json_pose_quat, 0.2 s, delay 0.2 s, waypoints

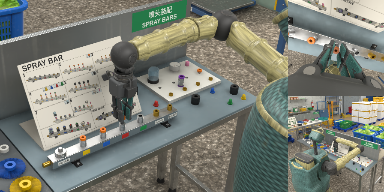R 618 127 106, 1 0 -100, -14 -99 0, 18. Base. Camera -344 1092 1050, 56 -63 -54, -72 -69 4
{"arm": {"position": [0.618, 0.127, 0.106], "rotation": [0.001, 0.998, -0.070, 0.003], "gripper": 0.018}, "base": [0.000, 0.000, 0.000]}

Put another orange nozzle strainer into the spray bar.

{"arm": {"position": [0.618, 0.127, 0.088], "rotation": [0.002, 0.998, -0.070, 0.003], "gripper": 0.012}}
